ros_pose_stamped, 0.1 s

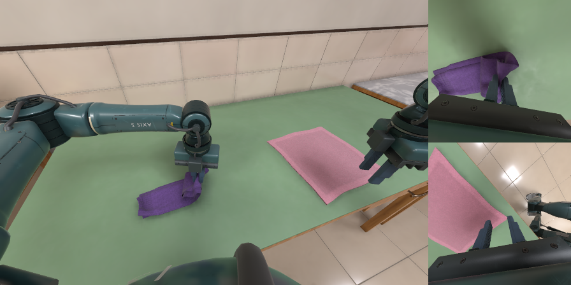R 441 -315 954, -1 -1 -100, -100 -1 1, 34. L 408 118 873, 0 4 -100, 10 -99 -4, 9. Base. Camera 113 15 1272, 75 14 -65, 18 -98 0
right_pose: {position: {x: 0.4406, y: -0.3155, z: 0.9539}, orientation: {x: 0.712, y: -0.702, z: 0.000, w: 0.005}}
right_gripper: {position: 0.0342}
left_pose: {position: {x: 0.4079, y: 0.1177, z: 0.8730}, orientation: {x: -0.999, y: -0.050, z: 0.001, w: 0.022}}
left_gripper: {position: 0.0087}
base: {forward: 0.0000, left: 0.0000, turn_left: 0.000}

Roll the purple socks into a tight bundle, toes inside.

right_pose: {position: {x: 0.4408, y: -0.3154, z: 0.9540}, orientation: {x: 0.712, y: -0.702, z: 0.001, w: 0.005}}
left_pose: {position: {x: 0.4001, y: 0.1355, z: 0.8907}, orientation: {x: -0.992, y: -0.111, z: -0.003, w: -0.052}}
left_gripper: {position: 0.0041}
